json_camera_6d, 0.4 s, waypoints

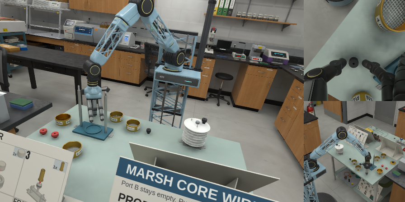R -366 64 1146, -11 90 42, 42 43 -80, 40, tips 0 -33 176, 30 119 162, 0 30 178, -30 122 160. Base. Camera 619, 11 -90 -43
{"arm": {"position": [-0.366, 0.064, 1.146], "rotation": [0.903, -0.090, 0.420, 0.415, 0.429, -0.802], "gripper": 0.040, "thumb": [0.000, -0.033, 0.176], "index": [0.030, 0.119, 0.162], "middle": [0.000, 0.030, 0.178], "ring": [-0.030, 0.122, 0.160]}, "base": [0.000, 0.000, 0.000]}

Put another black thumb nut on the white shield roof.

{"arm": {"position": [-0.367, 0.064, 1.146], "rotation": [0.903, -0.089, 0.420, 0.415, 0.429, -0.802], "gripper": 0.028, "thumb": [0.000, -0.026, 0.176], "index": [0.030, 0.124, 0.157], "middle": [0.000, 0.024, 0.178], "ring": [-0.030, 0.125, 0.157]}, "base": [0.000, 0.000, 0.000]}
